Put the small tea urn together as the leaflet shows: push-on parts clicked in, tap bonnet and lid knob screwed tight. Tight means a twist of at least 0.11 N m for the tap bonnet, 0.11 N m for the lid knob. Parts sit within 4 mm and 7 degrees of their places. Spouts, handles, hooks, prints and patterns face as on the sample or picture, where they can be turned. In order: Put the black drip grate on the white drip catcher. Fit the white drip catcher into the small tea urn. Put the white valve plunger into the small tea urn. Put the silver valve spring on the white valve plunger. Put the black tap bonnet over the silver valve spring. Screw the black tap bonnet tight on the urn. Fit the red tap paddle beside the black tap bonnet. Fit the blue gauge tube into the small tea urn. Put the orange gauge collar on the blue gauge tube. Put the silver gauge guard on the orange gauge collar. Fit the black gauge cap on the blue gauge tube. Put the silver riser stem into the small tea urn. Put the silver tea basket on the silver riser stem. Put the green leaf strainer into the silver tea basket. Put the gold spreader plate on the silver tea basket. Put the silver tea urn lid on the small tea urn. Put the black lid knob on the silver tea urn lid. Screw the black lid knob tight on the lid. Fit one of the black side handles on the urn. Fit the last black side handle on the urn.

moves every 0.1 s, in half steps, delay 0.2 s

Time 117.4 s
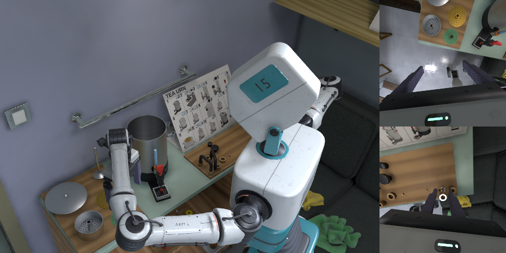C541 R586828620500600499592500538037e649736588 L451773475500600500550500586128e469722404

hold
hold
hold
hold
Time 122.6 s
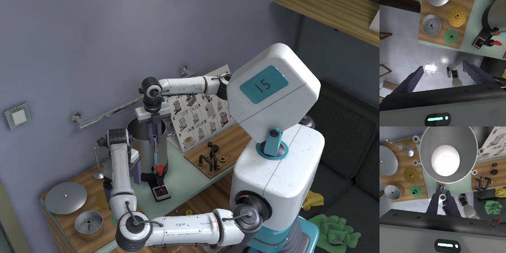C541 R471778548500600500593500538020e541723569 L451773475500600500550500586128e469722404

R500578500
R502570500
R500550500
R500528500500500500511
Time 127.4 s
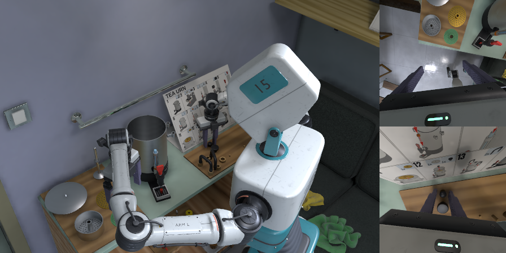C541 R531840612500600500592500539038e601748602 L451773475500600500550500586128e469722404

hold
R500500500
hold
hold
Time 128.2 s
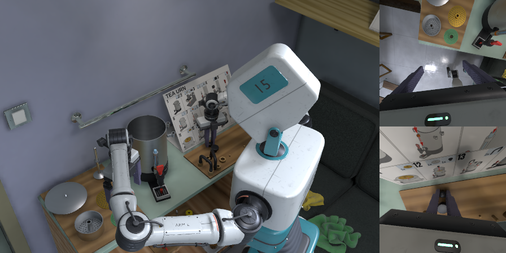C541 R531840612500600500592500539021e601748602 L451773475500600500550500586128e469722404

R498466498
R492438485
R483416470
R474408451
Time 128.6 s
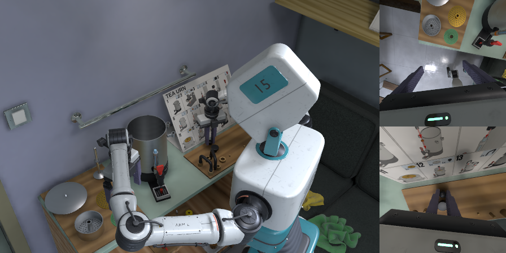C541 R531835611500600500592500539020e602746602 L451773475500600500550500586128e469722404

R464414433e472470501
R455424422e456470499
R452432416
R450438414
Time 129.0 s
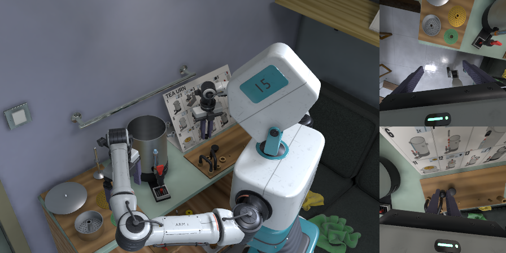C541 R524815599500600500592500539020e600741602 L451773475500600500550500586128e469722404

R446438413
R439440416
R435440422
R428438427500502500500
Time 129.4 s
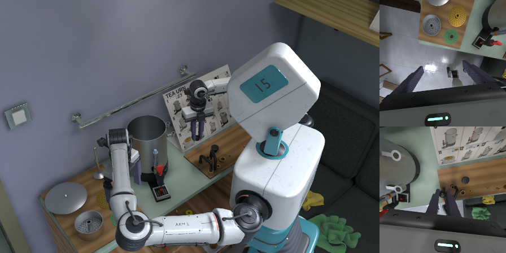C541 R512801581500600500592499539020e587736601 L451773475500600500550500586128e469722404

R426438431
R421438436
R416440440
R412446441
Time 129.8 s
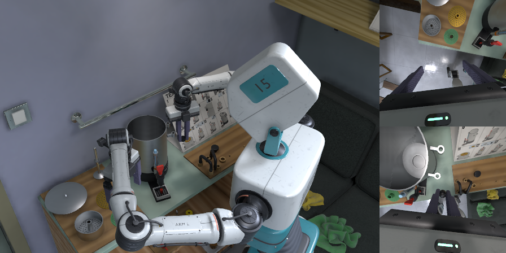C541 R496788565501600500593499538020e567730594 L451773475500600500550500586128e469722404

R410456443
R420488448
R434520458
R460536477
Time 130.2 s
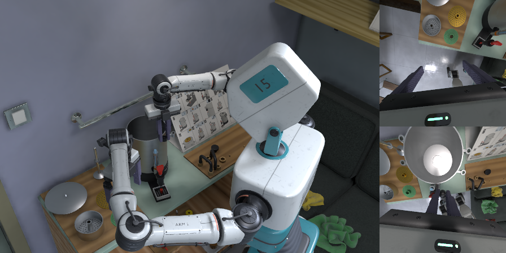C541 R477777552502600500592499538020e548724578 L451773475500600500550500586128e469722404

R485536494
R498522502
hold
hold
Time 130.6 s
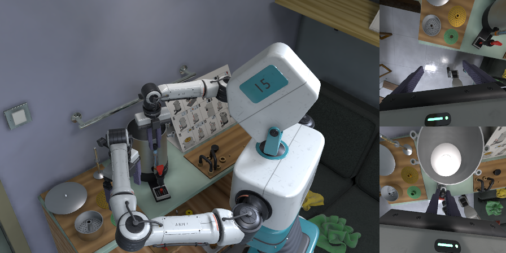C541 R470784547501600500592499538020e541726570 L451773475500600500550500586128e469722404

hold
hold
hold
hold
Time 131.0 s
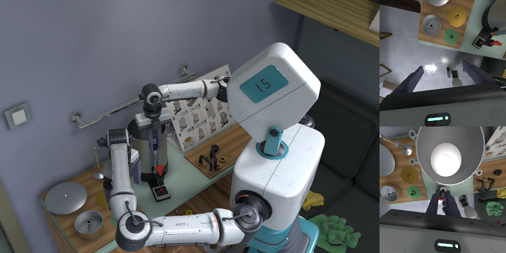C541 R470784547501600500592499538020e541726570 L451773475500600500550500586128e469722404

R500506502
R500512504
R500514502
R502510500
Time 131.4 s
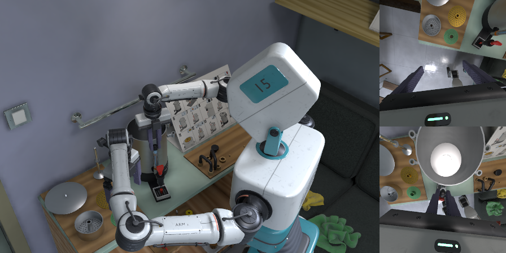C541 R470785548501600500592499538020e541727570 L451773475500600500550500586128e469722404

R502510500
R500510500
R500508500
hold
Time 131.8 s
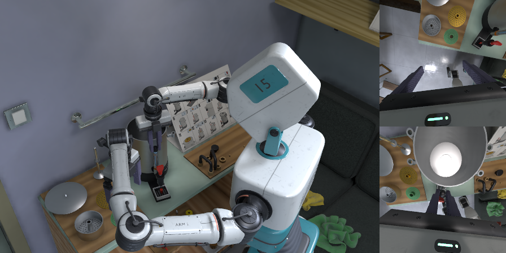C541 R471787548501600500593499538020e541728571 L451773475500600500550500586128e469722404

hold
hold
R500506500
R500512500
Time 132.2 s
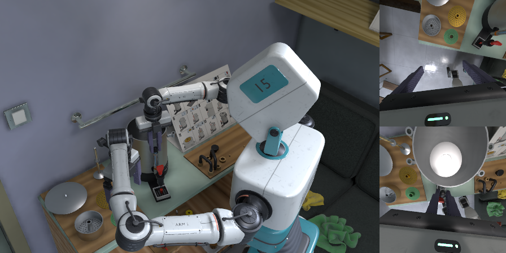C541 R471788548501600500592499538020e541729571 L451773475500600500550500586128e469722404

R500516500
R500520500
R500526502
R500530502
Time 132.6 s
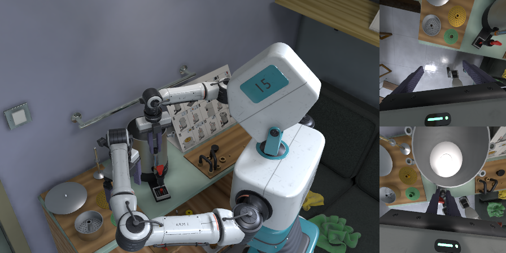C541 R471789548500600500593500538020e541729571 L451773475500600500550500586128e469722404

R500532502
hold
hold
R502522500
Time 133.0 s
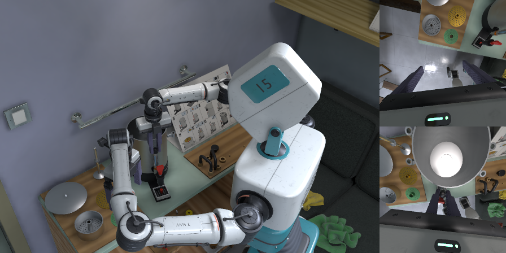C541 R470789548500600500593500538021e541729571 L451773475500600500550500586128e469722404

R502514500
R500504502
R500496500
hold
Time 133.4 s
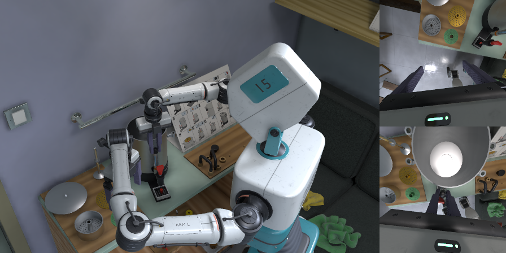C541 R471789548500600500593500538021e541729571 L451773475500600500550500586128e469722404

R500494500
hold
hold
R500500500
